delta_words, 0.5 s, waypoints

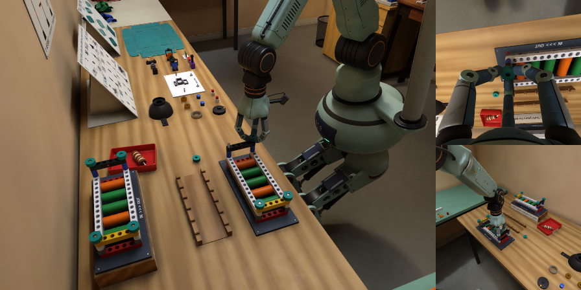R 89 578 742, 0 100 1, -31 1 -95, 19, tips 0 -19 146, 16 8 146, -13 8 146. Base. Camera 683, -2 64 77, 100 3 0

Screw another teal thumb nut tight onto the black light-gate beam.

R away 3 cw 64 close 15t500515493i481489488m518490489 B500500500
